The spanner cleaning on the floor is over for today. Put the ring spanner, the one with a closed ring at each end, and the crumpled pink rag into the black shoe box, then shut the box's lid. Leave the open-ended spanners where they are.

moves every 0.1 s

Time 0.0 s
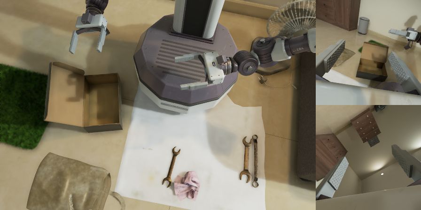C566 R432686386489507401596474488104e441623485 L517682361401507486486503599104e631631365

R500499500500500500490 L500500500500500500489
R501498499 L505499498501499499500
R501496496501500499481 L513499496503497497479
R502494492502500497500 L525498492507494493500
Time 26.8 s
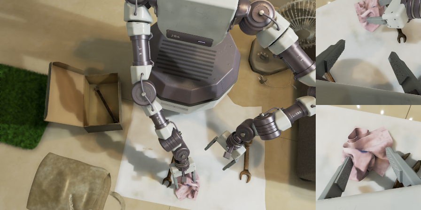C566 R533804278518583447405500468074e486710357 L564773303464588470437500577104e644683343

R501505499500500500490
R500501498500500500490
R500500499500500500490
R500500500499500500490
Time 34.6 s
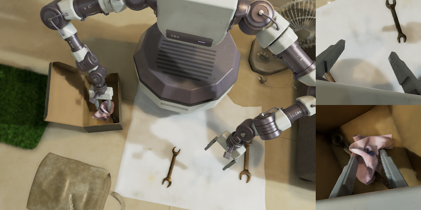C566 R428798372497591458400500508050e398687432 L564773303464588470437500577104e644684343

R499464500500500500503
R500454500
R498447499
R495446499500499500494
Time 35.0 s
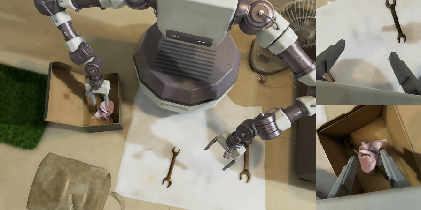C566 R427779372497591458400500508053e395676439 L564773303464588470437500577104e644684343

R486448497500497500500
R477451496500495500485
R467457494500493500500
R462463492500491500484
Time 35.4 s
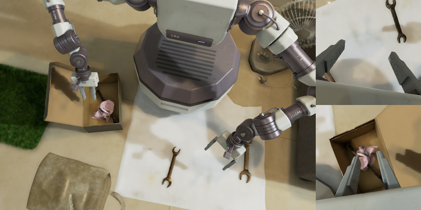C566 R417760370500591458400500500036e395664448 L564773303464588470437500577104e644684343

R457467491500490500500
R455468491500490500483
R455470491500490500500
R454469491500490501486
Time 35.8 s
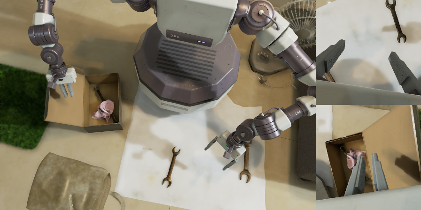C566 R398747366507591459401501485014e396659453 L564773303464588470437500577104e644684343

R455470491500490501500
R454472491500490501489
R452481490500491500500
R451493489500492500500
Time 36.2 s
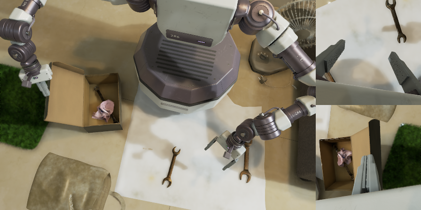C566 R378738362512591459404501472000e395661447 L564773303464588470437500577104e644684343

R456510489500493500500
R463524491501495501500e498513460
R478534495501497502500e498512471
R491537498
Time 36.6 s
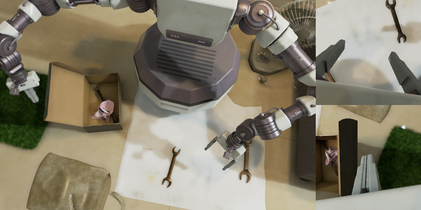C566 R366748359515591461406501465000e394666432 L564773303464588470437500577104e644683343

R499534501
R501525501
R501513500
hold
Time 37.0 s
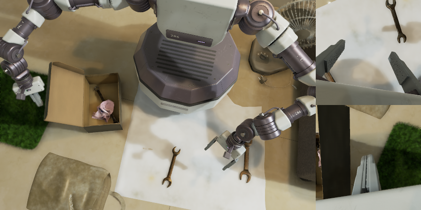C566 R366757359514591461406500466000e394670430 L564773303464588470437500577104e644683343

R500500500500500500500
R501499500
hold
hold
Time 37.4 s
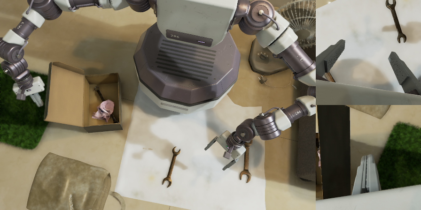C566 R366757359515591461406500465000e394670430 L564773303464588470437500577104e644683343

R508495502
R517490502
R523485503
R526482503
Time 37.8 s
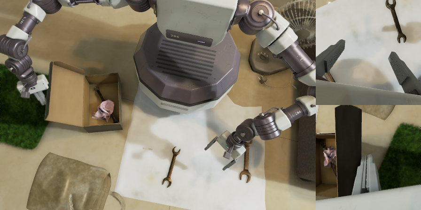C566 R373753360514591461406500466000e394667436 L564773303464588470437500577104e644683343

R529480503500499500500
R533480503500498500500
R538481504
R543483505500498500500
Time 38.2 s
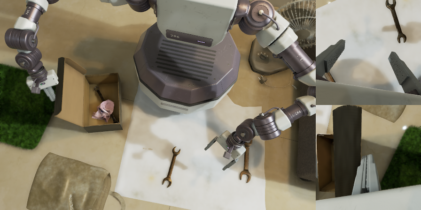C566 R388746361514591461407499464000e394663444 L564773303464588470437500577104e644683343

R545487505
R546491505500498500500
R547495505500498499500
R547499506500498499500
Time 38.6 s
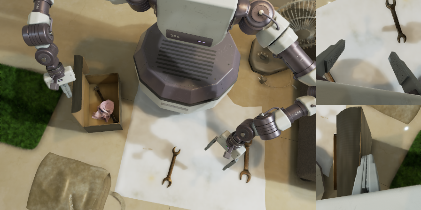C566 R407743363515591462408499462000e395660449 L564773303464588470437500577104e644683343

R547505507500498499500
R546510507
R545515506500498500500
R543519506499498500500
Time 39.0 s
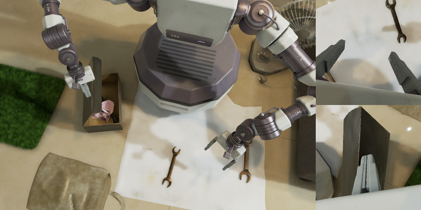C566 R425748366516591462409499460000e395661448 L564773303464588470437500577104e644683343

R540524506499498499500
R536528505500498499500
R532532504500498500500
R527534504500498500500
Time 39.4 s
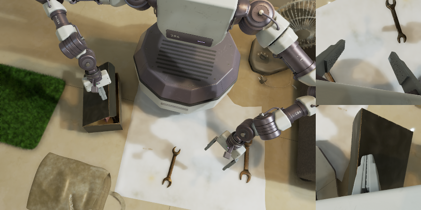C566 R440760368517591462410499457000e394668442 L564773303464588470437500577104e644683343

R522533504
R516531502500499500500
R512529502500498500500e502516486
R509527502
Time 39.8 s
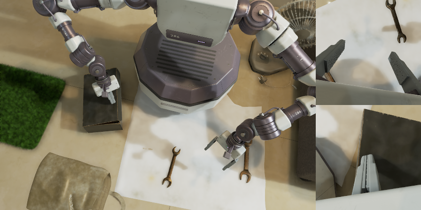C566 R446773369518591463411500455000e395676436 L564773303464588470437500577104e644684343

R506524501
R505522501500499500500
R503517500
R501513500
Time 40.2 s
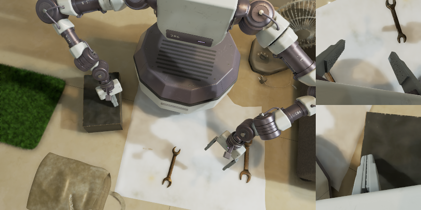C566 R448782369519591463411500454000e396681433 L564773303464588470437500577104e644684343

R500507500
hold
hold
R501492500
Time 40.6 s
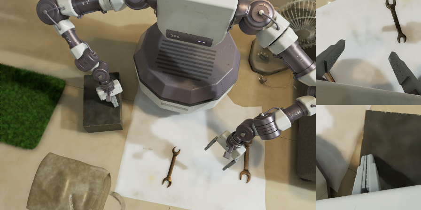C566 R448783369519591463411500454000e396682432 L564773303464588470437500577104e644684343

R500484500500500500540
R498472497499500500540
R497464496500500500540
R495457492500500500540
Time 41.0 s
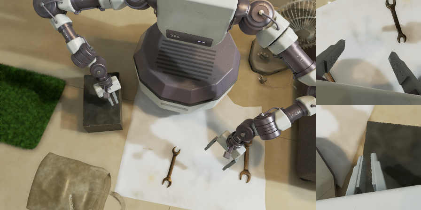C566 R447771368519591463411500454018e395677434 L564773303464588470437500577104e644684343

R494455490500500500540
R493458490500500500540
R494463491500500500540
R495471492500500500540
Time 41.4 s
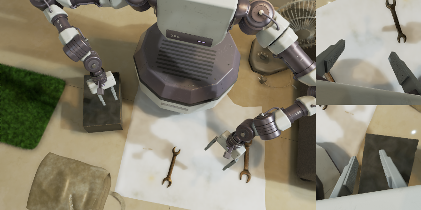C566 R445754364519591463411500454053e394670435 L564773303464588470437500577104e644684343

R497479495500500500540
R498490497500500500540
R500497499500500500538
hold
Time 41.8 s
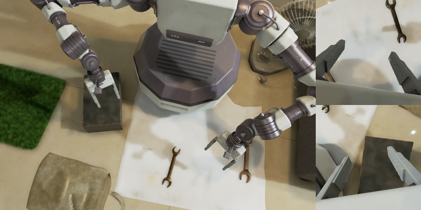C566 R444750363519591463411500455089e394669435 L564773303464588470437500577104e644684343

hold
hold
hold
hold
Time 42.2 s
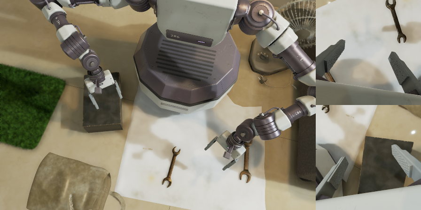C566 R444751363519591463411500454104e394669435 L564773303464588470437500577104e644684343

hold
hold
hold
hold
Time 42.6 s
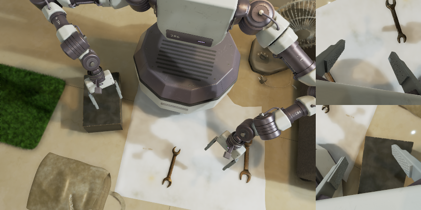C566 R444751363519591463411500454104e394669435 L564773303464588470437500577104e644684343

hold
hold
hold
hold
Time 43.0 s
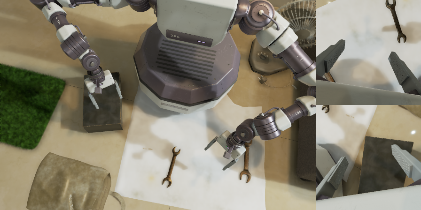C566 R444751363519591463411500454104e394669435 L564773303464588470437500577104e644684343

done
